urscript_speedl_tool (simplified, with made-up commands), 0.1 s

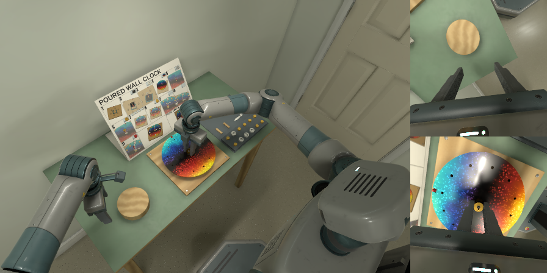R 6 937 592, 0 100 0, 83 1 -56, 22. L -260 825 289, 0 100 0, 36 0 -93, 80. Base. Camera 980, 7 81 58, 100 -8 0

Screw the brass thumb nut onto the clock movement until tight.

right: speedl(in_tool([0.002, -0.005, 0.001, -0.03, -0.02, 0.35]), a=5)
right: rq_move(235)
left: speedl(in_tool([0.000, 0.000, 0.000, 0.00, 0.00, 0.00]), a=5)
left: rq_move(96)
set_base([0.000, 0.000, 0.00])
